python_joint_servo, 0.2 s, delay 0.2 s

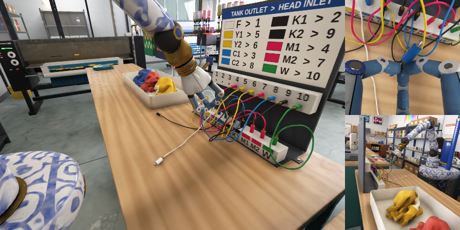R joints -21 27 -15 107 -9 17 123, 628 55 969, 52 -7 -85, -24 -97 -7, 1, tips 0 -12 133, 10 5 132, -2 3 133. Torso joints 528. Base. Camera 290 -336 1190, 41 80 -44, 88 -47 -3
arm.servo_j([-0.372, 0.464, -0.257, 1.864, -0.152, 0.295, 2.140])
arm.gripper.move(0.001)
arm.move_thumb(0.000, -0.012, 0.133)
arm.move_index(0.010, 0.005, 0.132)
arm.move_middle(-0.002, 0.003, 0.133)
torso.move(0.528)
base.move(0.000, 0.000, 0.000)

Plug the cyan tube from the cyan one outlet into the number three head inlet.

arm.servo_j([-0.375, 0.464, -0.259, 1.863, -0.153, 0.296, 2.143])
arm.gripper.move(0.000)
arm.move_thumb(0.000, -0.008, 0.131)
arm.move_index(0.007, 0.003, 0.130)
arm.move_middle(0.003, -0.002, 0.129)
base.move(0.000, 0.017, 0.000)
